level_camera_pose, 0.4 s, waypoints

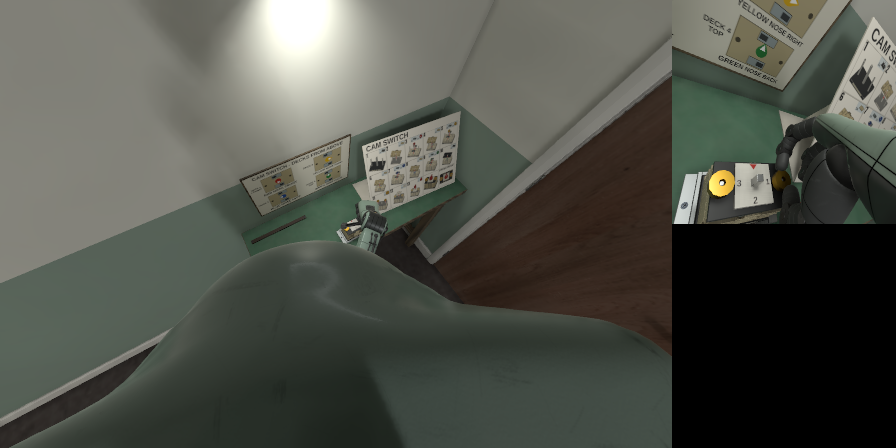R 115 892 469, 0 100 3, 9 -3 100, 2, tips 11 41 129, 34 70 131, 8 54 84, -13 49 74. Camera 965, 0 89 45, 100 0 0
R529723367500600503509497600002t500500500i500500500m500500500r500500500

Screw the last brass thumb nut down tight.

R529723367500600503509497600000t512505496i493495496m500500499
